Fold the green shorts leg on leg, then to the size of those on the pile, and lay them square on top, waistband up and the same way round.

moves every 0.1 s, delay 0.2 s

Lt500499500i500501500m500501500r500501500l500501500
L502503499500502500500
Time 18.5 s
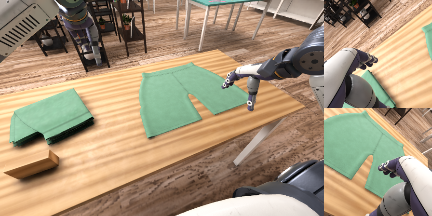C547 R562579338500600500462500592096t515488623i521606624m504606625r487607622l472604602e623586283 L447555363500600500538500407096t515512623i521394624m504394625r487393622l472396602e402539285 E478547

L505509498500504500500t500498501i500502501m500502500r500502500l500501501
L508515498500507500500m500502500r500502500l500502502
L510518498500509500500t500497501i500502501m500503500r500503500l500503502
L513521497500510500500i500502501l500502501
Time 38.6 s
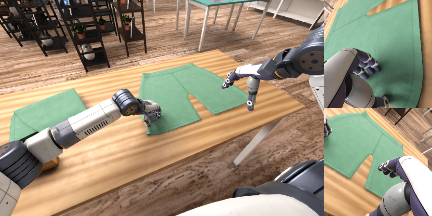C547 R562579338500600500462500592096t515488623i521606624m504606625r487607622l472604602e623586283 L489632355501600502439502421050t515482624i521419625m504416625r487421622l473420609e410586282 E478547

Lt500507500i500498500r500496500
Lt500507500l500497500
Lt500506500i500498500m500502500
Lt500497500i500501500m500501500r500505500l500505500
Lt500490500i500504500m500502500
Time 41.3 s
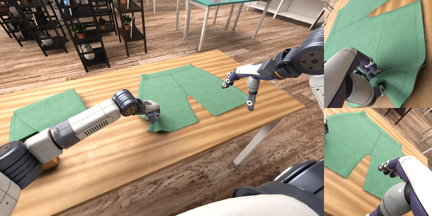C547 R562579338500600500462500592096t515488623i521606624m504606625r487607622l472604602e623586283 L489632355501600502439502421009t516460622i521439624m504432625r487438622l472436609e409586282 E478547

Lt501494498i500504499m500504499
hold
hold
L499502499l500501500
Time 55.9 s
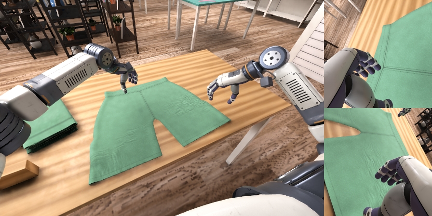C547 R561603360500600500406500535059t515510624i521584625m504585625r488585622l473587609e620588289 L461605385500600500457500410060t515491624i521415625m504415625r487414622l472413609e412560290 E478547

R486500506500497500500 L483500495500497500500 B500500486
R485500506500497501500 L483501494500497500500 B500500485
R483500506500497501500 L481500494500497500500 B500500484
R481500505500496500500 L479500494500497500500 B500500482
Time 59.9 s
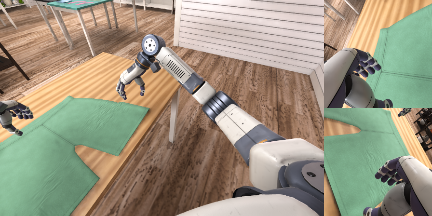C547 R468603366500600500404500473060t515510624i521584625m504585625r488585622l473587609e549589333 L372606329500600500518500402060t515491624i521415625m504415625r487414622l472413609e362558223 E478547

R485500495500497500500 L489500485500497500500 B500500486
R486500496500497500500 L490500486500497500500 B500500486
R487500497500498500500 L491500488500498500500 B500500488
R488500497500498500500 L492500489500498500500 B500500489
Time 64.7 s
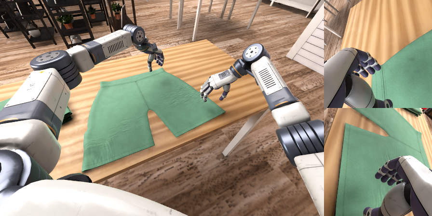C550 R558618362499600500400499494060t515510624i521584625m504585625r488585622l473587609e585578288 L493613419500600500430500429060t515491624i521415625m504415625r487414622l472413609e427562337 E522550

R499507503500494500500 L511517510500503499500
R500505502500495500500 L508514508500503500500
R500503501 L505508504
hold
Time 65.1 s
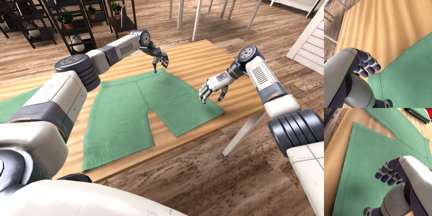C550 R558622364499600500402499482060t515510624i521584625m504585625r488585622l473587609e578572293 L499621425501600500426501433060t515491624i521415625m504415625r487414622l472413609e441567339 E522550

R500500500
L499500500
hold
R500502500 L500502501
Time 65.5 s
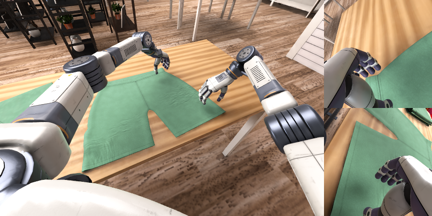C550 R558622364499600499402499480060t515510624i521584625m504585625r488585622l473587609e577571293 L500622426500600500425500434060t515491624i521415625m504415625r487414622l472413609e443567339 E522550

R500504500 L500503501
R500507500e501498500 L501506500
R500509500e500497500 L500509500
R501510500 L501511500
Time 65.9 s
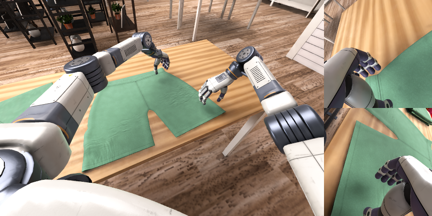C550 R558623364499600500402499480060t515510624i521584625m504585625r488585622l473587609e577572293 L500623426500600500425500434060t515491624i521415625m504415625r487414622l472413609e443567339 E522550

R500511500 L501511501
R499512500 L501512501
R499511500 L500511501
R500510500 L500510500
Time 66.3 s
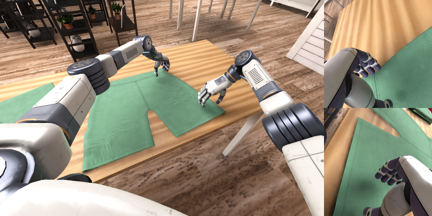C550 R558628364499600499402499480060t515510624i521584625m504585625r488585622l473587609e575571294 L500628426500600500425500434060t515491624i521415625m504415625r487414622l472413609e445570339 E522550

R500508500 L500508500
R500505500 L501505500
L500503500
hold
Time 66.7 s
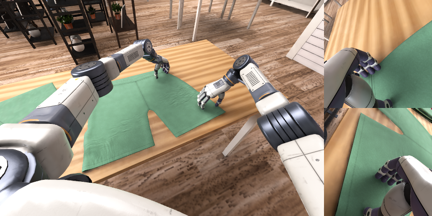C550 R558631364499600499402499480060t515510624i521584625m504585625r488585622l473587609e573571294 L500631426500600500425501434060t515491624i521415625m504415625r487414622l472413609e447571339 E522550

Ri500501500
hold
R500502500t500501500i501500500r500495500l500495500 Lr500504500l500504500
R499502500t500506500i500497500m500498500r500494500l500494500 L499503499t500495500i500503500m500501500r500506500l500506500
R499502500t500511500i500494500m500497500e506502497 L498503499t501489500i500505500m500503500
R498502500t501514499i500493500m500496500r500497500l500498500e507502497 L497503498t501486499i500507500m500504500r500503500
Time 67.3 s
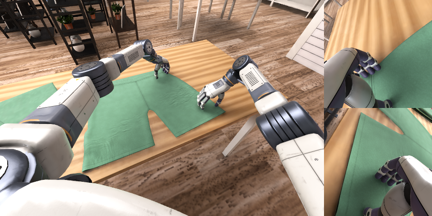C550 R558631364499600500402499480059t515509624i521583625m504584625r488582622l473584609e573571295 L500631427501600501425501434061t515491624i521415625m504415625r487417622l472416609e447571339 E522550

R498502500t501513498i500493499m500495499r500497500l500497500e505502497 L497503498t501487499i500507500m500505500r500503500l500502500
R498502500500500500500t500511498i500492499m500494499r500495500l500495500e505502498 L498503498t501489498i500507499m500506499r500505500l500504500
R498502499t500508499i500492499m500494500r500494500l500494500e506501499 L497503499t501491498i500507499m500507499r500506500l500506500
R498502499t500506499m500495500r500494500l500495500 L497503498t500492499i500507499m500506500r500506500l500506500
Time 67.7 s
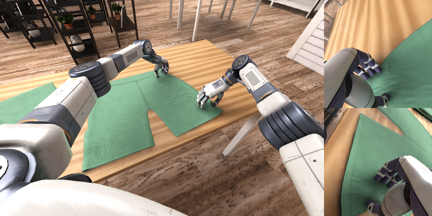C550 R557631364499600500402499480039t516524623i521576625m504579624r488577622l473579609e575571294 L499631426501600501425501434042t515479624i521423625m504420625r487422622l472420609e445571339 E522550

R498502500t500505499i500494499m500495500r500495500l500495500 L497502498t500493499m500505500r500505500l500505500
R498501500i500495500m500496500r500496500l500496500 L497502498t500495499i500505499m500504500r500505500l500504500
R498501500t500503500i500495500m500496500r500497500l500496500 L497502498t500495499i500505500m500504500r500504500l500504500
R498501500t500504500i500496500m500497500r500497500l500497500 L497502498m500504500r500504500l500503500
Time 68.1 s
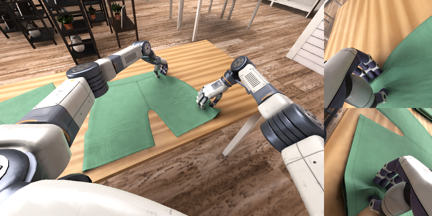C550 R556632364499600500402499480025t516531622i521570624m504573624r488570622l473572609e576572294 L498631425501600501425501434027t516470622i521430624m504427624r487429622l472427609e443572339 E522550

Ri500496500m500497500r500497500l500497500 L497502498t500496500i500504500m500503500r500503500l501503500
R498502500t500504499i500495499m500496500r500497500l500497500e503498500 L497502498t500497500i500504500m500503500r500504500l501503500
R498502500t500504499m500496500r500497500l500497500e504497500 L497502498t500497500m500503500l500503500
R498501500i500496500m500497500r500497500l500497500e503499499 L497502498t500497499i500504499m500503500r500504500l500503500
